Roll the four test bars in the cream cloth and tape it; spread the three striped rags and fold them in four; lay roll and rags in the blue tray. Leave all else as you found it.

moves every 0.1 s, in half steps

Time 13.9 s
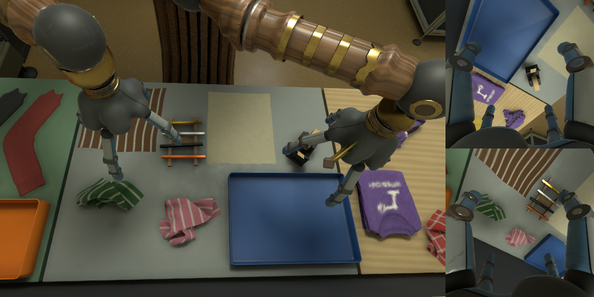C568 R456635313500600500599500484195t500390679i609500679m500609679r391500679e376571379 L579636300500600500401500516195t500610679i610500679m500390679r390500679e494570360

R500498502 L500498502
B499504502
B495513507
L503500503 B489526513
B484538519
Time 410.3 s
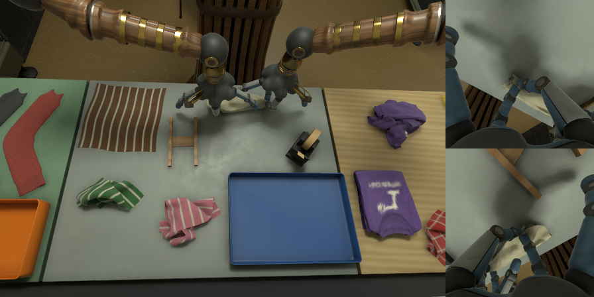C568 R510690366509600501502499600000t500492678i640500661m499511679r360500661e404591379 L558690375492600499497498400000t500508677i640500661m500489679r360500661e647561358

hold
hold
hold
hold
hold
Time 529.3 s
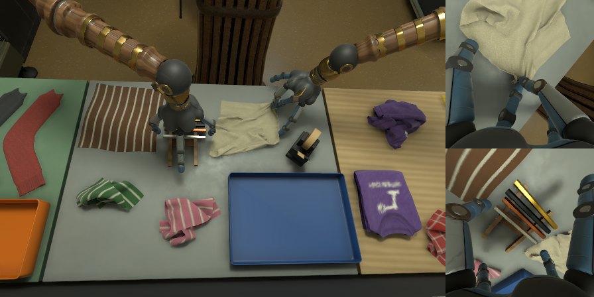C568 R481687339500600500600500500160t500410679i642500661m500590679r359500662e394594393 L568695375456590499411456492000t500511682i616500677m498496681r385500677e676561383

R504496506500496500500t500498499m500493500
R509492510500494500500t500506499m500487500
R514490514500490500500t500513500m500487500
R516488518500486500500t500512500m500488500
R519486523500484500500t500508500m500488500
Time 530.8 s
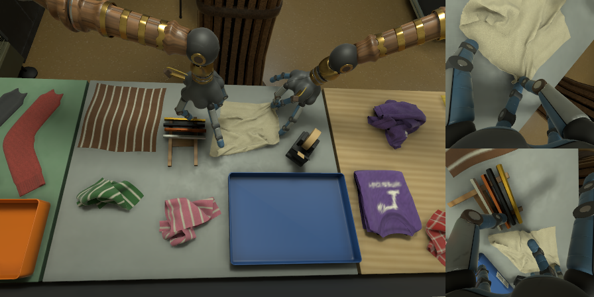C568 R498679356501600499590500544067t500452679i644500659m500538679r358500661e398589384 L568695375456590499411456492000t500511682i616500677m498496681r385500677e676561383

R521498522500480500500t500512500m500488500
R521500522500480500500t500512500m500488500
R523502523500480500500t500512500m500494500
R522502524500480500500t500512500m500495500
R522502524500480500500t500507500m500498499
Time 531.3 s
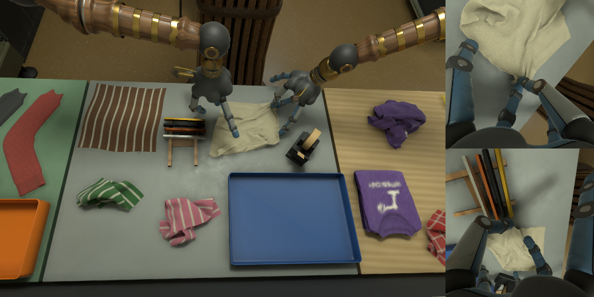C568 R504679362500600499580500561035t500471679i644500659m500526679r358500661e403589379 L568695375456590499411456492000t500511682i616500677m498496681r385500677e676561383

R523504523500480500500t500506497i500501500m500487495r498500498
R523506523500480500500t500503500i502500498m500498500r496500496
R521506522500482500500t500503499i501500499m500496498r496500497
R521506522500482500500t500511495i499500501m500487492r499500499
R519508521500480500500t500501501i502500498m500503502r496500496
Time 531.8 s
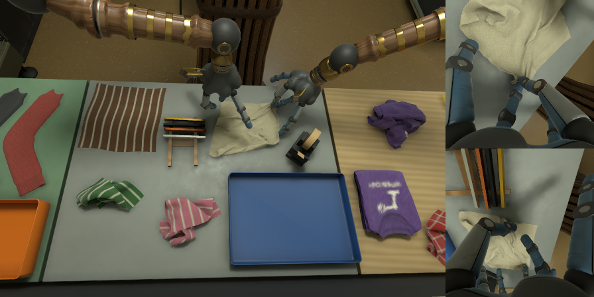C568 R511681368500600499567500574013t500480675i643500660m500513673r357500660e408589374 L568695375455590499411456492000t500511682i616500677m498496681r385500677e676561383

R518508520500480500500t500501500i502500498m500499500r499500498
R516508518501480498500t500495503i503500497m500511505r498500498
R515508517501480498500i504500496m500506502r498500498
R512508514500478500500r498500499
R510508513500478500500t500500501m500502501
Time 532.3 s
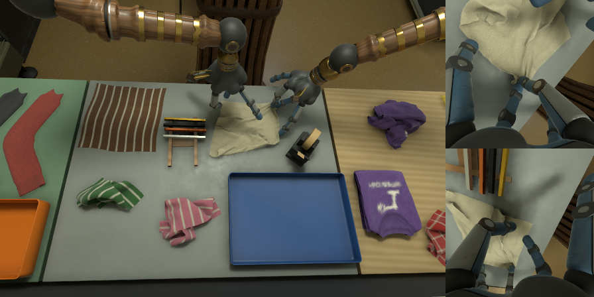C568 R515684371500600500551500586027t500476678i643500660m500523678r353500657e413588370 L568695375455590499411456492000t500511682i616500677m498496681r385500677e676561383

R506510511500484500500
R506510511500490500500
R505512509500494500500
R503516508500494500500
R503518508500494500500
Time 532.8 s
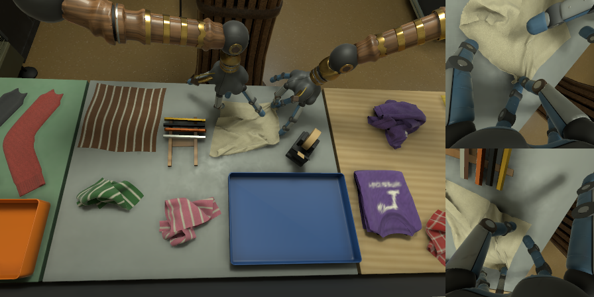C568 R516688374500600500543500590027t500476679i643500660m500523679r354500657e417589368 L568695375455590499411456492000t500511682i616500677m498496681r385500677e676561383

R503518508498496499500
R504518506498496499500
R503518508500494500500
R501518507500494500500
R502516505
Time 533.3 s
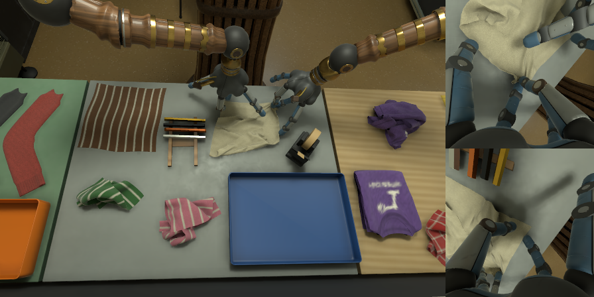C568 R518693375500600499538501592027t500476679i643500660m500523679r354500657e419591368 L568695375455590499411456492000t500511682i616500677m498496681r385500677e676561383

R501512503501498498500
R499508502501496498500
R498506504
hold
hold
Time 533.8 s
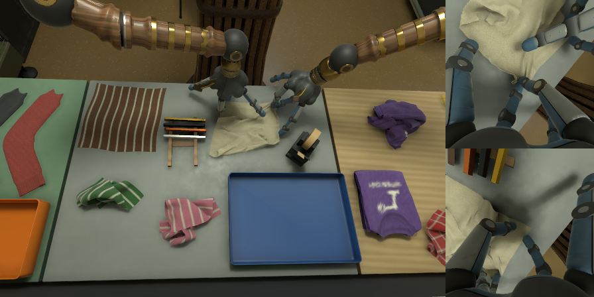C568 R518695375501600500537500593027t500476679i643500660m500523679r354500657e419591368 L568695375455590499411456492000t500511682i616500677m498496681r385500677e676561383

R498502499
R499508497
R498512499
R498510499
hold
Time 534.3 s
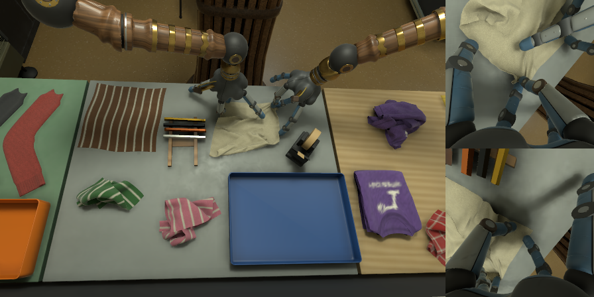C568 R518697374501600500537500593026t500477679i643500660m500523679r354500657e420592368 L568695375455590499411456492000t500511682i616500677m498496681r385500677e676561383

R499502502t500499500
R499502502
hold
Rt500502501i503500497m500498501
Rt500504501m500496501
Rt500504500
Rt500505500m500495500
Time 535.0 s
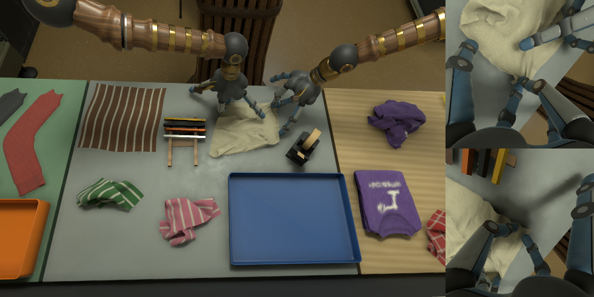C568 R518697374501600500537500593017t500481679i642500661m500519679r354500657e420592368 L568695375455590499411456492000t500511682i616500677m498496681r385500677e676561383

Rt500505500m500495500
Rt500504500m500496500
Rt500504500m500496500
Rt500504500m500496500
Rt500504501m500496501
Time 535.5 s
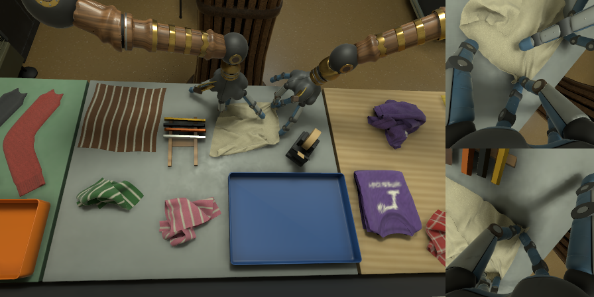C568 R518697374501600500537500593003t500489678i642500661m500512678r354500657e420592368 L568695375455590499411456492000t500511682i616500677m498496681r385500677e676561383

Rt500504501m500496501
Rt500504500m500496500
Rt500506500m500493502
Rt500507496i503500497m500491495r501500501
Rt500519489i500500499m500477484r504500503
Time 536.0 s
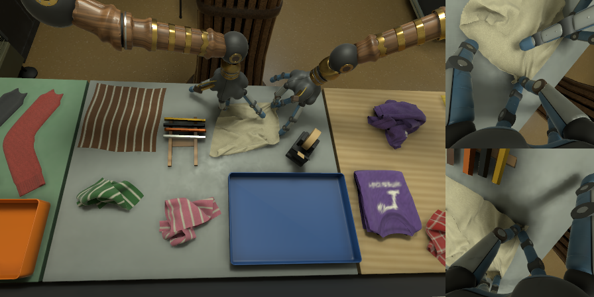C568 R518696374501600500537500593000t500489682i642500661m500507682r354500658e420592368 L568695375455590499411456492000t500511682i616500677m498496681r385500677e676561383

Rt500530480i497500503m500463473r508500506
Rt500530480i494500505m500459472r508500506
Ri494500504r508500506
Ri493500505r508500506
Rt500532479m500461471r508500505
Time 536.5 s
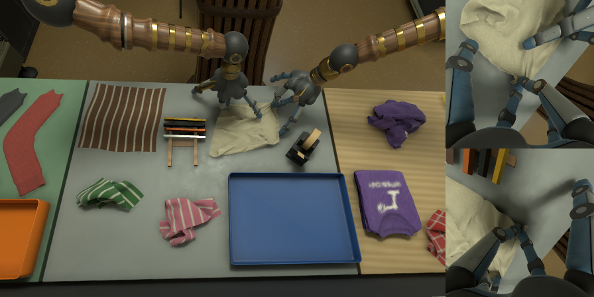C568 R518696374501600500537500593000t500489682i632500669m500506681r367500667e420592368 L568695375455590499411456492000t500511682i616500677m498496681r385500677e676561383

Ri493500504r508500505
Rr508500505
Ri495500503r508500505
Ri494500503r509500505
Ri494500503r507500504
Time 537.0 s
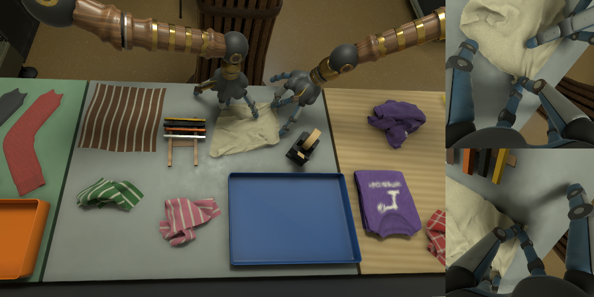C568 R518696374501600500537500593000t500489682i623500674m500506681r379500675e420592368 L568695375455590499411456492000t500511682i616500677m498496681r385500677e676561383

Rr505500502
Ri496500502r504500501
Ri496500502
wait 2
R496494500500502500500i498500500
R496482498
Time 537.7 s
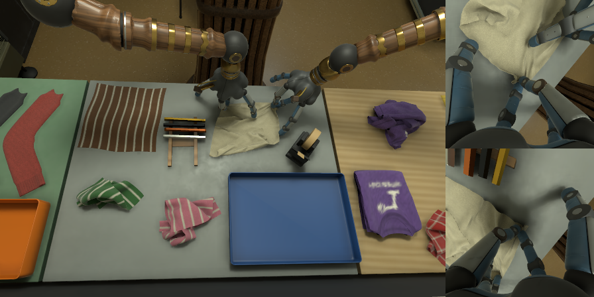C568 R518695374501600500538500593000t500489682i616500677m500506681r385500677e419592368 L568695375455590499411456492000t500511682i616500677m498496681r385500677e676561383

R498474499500502500500i499500500
R497472501
R497482501
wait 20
R499498502
hold
hold
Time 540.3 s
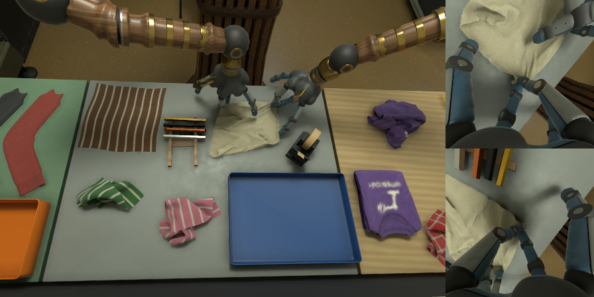C568 R518691374500600500538500592000t500489682i615500677m500506681r385500677e418589367 L568695375455590499411456492000t500511682i616500677m498496681r385500677e676561383

hold
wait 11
R496488500498502499500 L499484502499498497500e492480484
R494474500497504497500 L496468498500496494500e492472482
R491462496495506496500 L491454496500494489500e493476486
R489456495493506495500 L487444495498490488500e496476490
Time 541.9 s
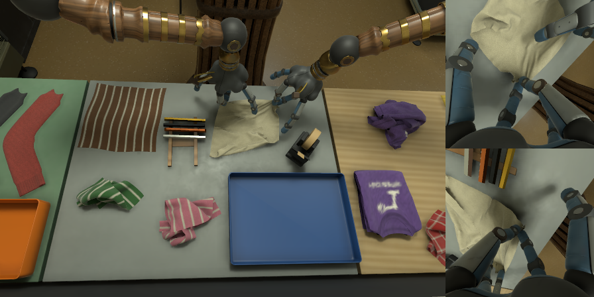C568 R517685373503600497541502591000t500489682i615500677m500506681r385500677e415588368 L568687374460592497409460488000t500511682i616500677m498496681r385500677e676557381

R490452494494504493500 L486440492498490488500e492470484
R490450492496504494500 L485440489498492488500e489470480
R488450488495506496500 L486442488498492490500e490472483
R488450488493506497500 L486446486494492493500e491474485
R487448484492504499500 L486446481492494492500e488474482
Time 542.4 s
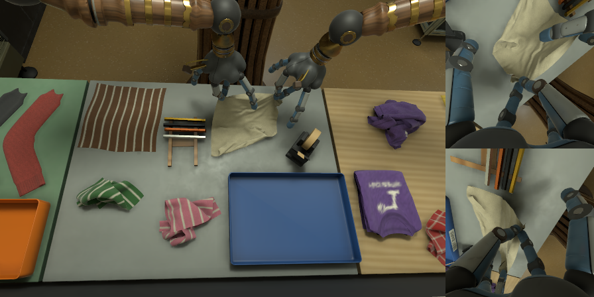C568 R514671369507599491546505589000t500489682i615500677m500506681r385500677e408581370 L565672370469595491407468482000t500511682i616500677m498496681r385500677e674550378

R486446481492504499500 L485444479494496493500
R487444475493504497500 L483442478493496495500
R485442472494504498500 L485442474493494495500
R487442473494504498500 L485444472494494493500
R488444471494504500500e488480502 L486444470496496494500e477456477
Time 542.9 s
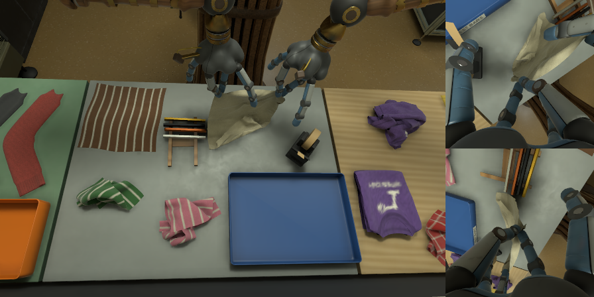C568 R510656362508598485549509587000t500489682i615500677m500506681r385500677e402572370 L561656362475596485406472479000t500511682i616500677m498496681r385500677e670540373

R486446470494504500500e486464498 L485446472495496496500
R487446469494504498500 L486448470495496496500
R489448469494504498500 L489450469493496495500
R493452471494504498500 L491454470493496495500
R493454471494504500500 L490452472495496496500
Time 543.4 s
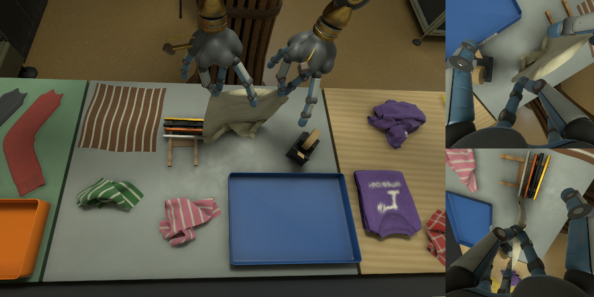C568 R507642353509597479552513584000t500489682i615500677m500506681r385500677e398563371 L558643353479596479406475477000t500511682i616500677m498496681r385500677e665528368

R493454471494502500500 L491452470494496498500
R493452469494502500500 L494452467493498497500
R494450467494502500500 L494452467493498497500
R496452468494502500500 L493452469494498498500
R496454468494502500500 L493454469494498498500
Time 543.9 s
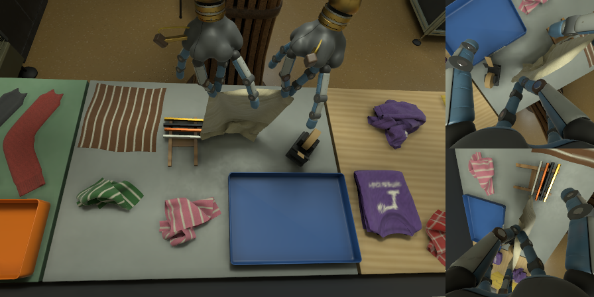C568 R506629343509596474554517582000t500489682i615500677m499506681r385500677e396555370 L556630344483595474406476476000t500511682i616500677m498496681r385500677e661516367

R496456468494502500500 L494456467494498498500
R496460468494502498500 L496460468494498498500
R496466468494502498500 L496466468493498497500
R498472469492502499500 L495472470493498497500
R499478471492502499500 L497478471493498497500
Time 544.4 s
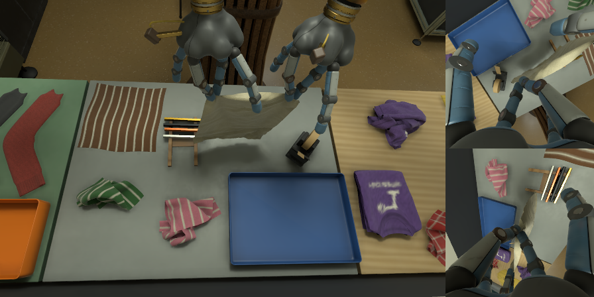C568 R505620335510594469556521580000t500489682i615500677m499506681r385500677e395549370 L555621336485594469406477475000t500511682i616500677m498496681r385500677e657508367

R499486471494504500500 L499486471494498498500
R499494471496502500500 L499494471496498498500
R499496471 L499498471
R499498471 L501498470
R501498472 L501498472
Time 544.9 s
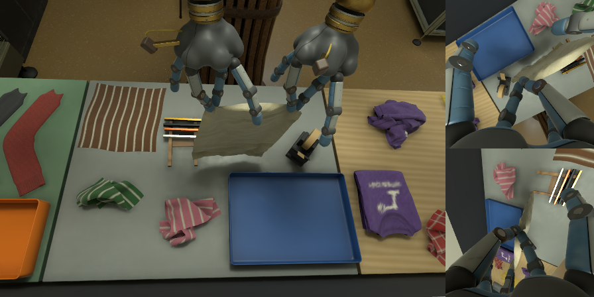C568 R504619325509594466557523579000t500489682i615500677m499506681r385500677e396548370 L555619326487593466406478475000t500511682i616500677m498496681r385500677e655506366

R502498475 L500498474
R499498476e507494494 L500500478
R499498482 L501500481
R501498487 L501498487
hold
